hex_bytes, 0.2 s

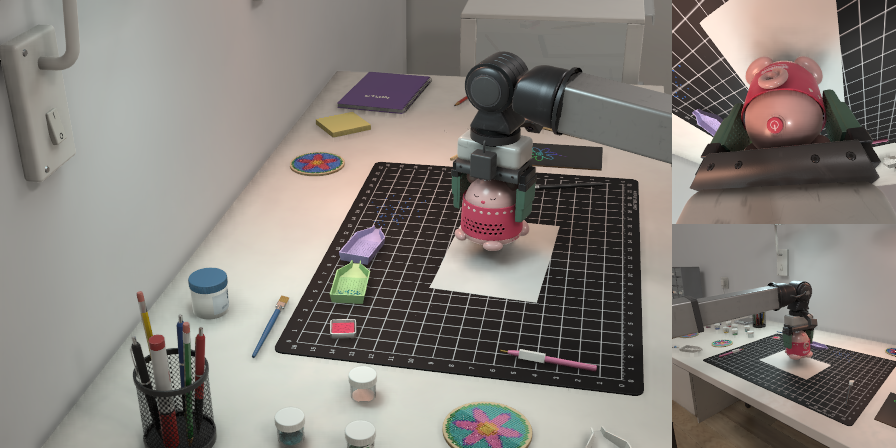R 203 636 1282, 0 100 0, 85 0 -53, 85. Camera 721, -2 46 89, 100 4 0

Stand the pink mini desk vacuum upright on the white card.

7D58788AC80280087A2E5
